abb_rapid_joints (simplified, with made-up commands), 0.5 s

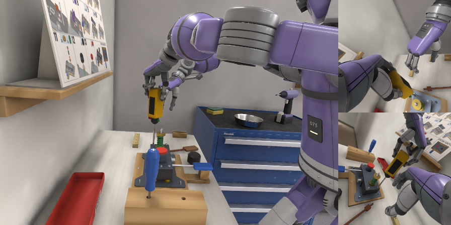R joints 41 100 -36 112 134 -30 -55, 429 -342 194, 15 14 -98, 71 67 21, 60, tips 15 9 124, 24 84 126, 6 84 125, -10 40 66. L joints 118 -8 -89 75 73 -62 39, 483 -244 259, -1 2 -100, -66 75 2, 35, tips 16 -20 124, 24 -70 126, 6 -70 125, -10 -43 56. Torso joints 454. Base. Camera 552 501 403, -16 -95 -26, -99 14 9
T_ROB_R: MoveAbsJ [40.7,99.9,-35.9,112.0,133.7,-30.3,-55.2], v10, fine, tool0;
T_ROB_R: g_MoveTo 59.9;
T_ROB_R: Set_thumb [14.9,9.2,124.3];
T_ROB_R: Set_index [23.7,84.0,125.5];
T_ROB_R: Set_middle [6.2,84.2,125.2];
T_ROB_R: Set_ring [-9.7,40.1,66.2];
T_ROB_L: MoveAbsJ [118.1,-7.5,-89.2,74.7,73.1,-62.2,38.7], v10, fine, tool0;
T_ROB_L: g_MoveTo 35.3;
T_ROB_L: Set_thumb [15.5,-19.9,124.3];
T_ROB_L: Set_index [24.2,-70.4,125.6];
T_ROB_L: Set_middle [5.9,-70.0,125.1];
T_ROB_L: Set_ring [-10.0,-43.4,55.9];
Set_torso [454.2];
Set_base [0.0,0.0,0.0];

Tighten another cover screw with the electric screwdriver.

T_ROB_R: MoveAbsJ [40.7,99.7,-35.8,111.8,133.7,-30.5,-55.2], v10, fine, tool0;
T_ROB_R: Set_thumb [15.1,8.9,124.3];
T_ROB_R: Set_index [23.7,83.8,125.5];
T_ROB_R: Set_middle [6.2,83.9,125.3];
T_ROB_R: Set_ring [-9.7,40.0,66.7];
T_ROB_L: MoveAbsJ [117.6,-7.7,-89.7,74.5,72.8,-62.0,38.7], v10, fine, tool0;
T_ROB_L: g_MoveTo 19.9;
T_ROB_L: Set_thumb [20.8,-65.0,105.3];
T_ROB_L: Set_index [21.4,-47.2,118.1];
T_ROB_L: Set_middle [5.2,-49.4,116.3];
T_ROB_L: Set_ring [-10.0,-43.5,56.0];
